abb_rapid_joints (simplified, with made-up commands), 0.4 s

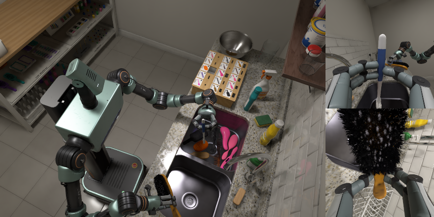R joints 16 43 133 53 -81 0, 535 -243 1078, 71 36 -61, 47 41 78, 21, tips 0 -21 145, 12 20 146, -12 15 146. L joints 39 17 85 112 -83 20, 581 114 1205, 6 -99 15, -97 -10 -24, 7, tips 0 14 129, 12 -10 130, -12 -9 130. Torso joints 687. Base. Camera 528 -468 2193, -15 53 -84, 94 33 4
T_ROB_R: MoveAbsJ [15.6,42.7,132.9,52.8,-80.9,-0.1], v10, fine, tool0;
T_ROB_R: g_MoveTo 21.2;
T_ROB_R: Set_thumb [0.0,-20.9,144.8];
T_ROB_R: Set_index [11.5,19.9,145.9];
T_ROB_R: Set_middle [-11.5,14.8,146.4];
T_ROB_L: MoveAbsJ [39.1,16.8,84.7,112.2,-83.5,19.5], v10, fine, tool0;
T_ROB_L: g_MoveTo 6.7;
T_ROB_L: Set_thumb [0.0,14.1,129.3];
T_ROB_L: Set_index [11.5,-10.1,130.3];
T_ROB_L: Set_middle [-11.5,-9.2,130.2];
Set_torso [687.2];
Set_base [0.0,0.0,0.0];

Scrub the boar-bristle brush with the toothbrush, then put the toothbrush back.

T_ROB_R: MoveAbsJ [15.5,43.0,133.0,53.0,-80.7,0.2], v10, fine, tool0;
T_ROB_R: g_MoveTo 6.5;
T_ROB_R: Set_thumb [0.0,8.1,131.0];
T_ROB_R: Set_index [11.5,-2.3,136.9];
T_ROB_R: Set_middle [-11.5,-11.7,132.8];
T_ROB_L: MoveAbsJ [39.0,16.7,85.0,112.1,-83.4,19.7], v10, fine, tool0;
T_ROB_L: g_MoveTo 0.0;
T_ROB_L: Set_thumb [0.0,-0.8,117.4];
T_ROB_L: Set_index [11.5,0.3,125.8];
T_ROB_L: Set_middle [-11.5,0.9,125.0];
Set_base [0.2,0.4,0.0];
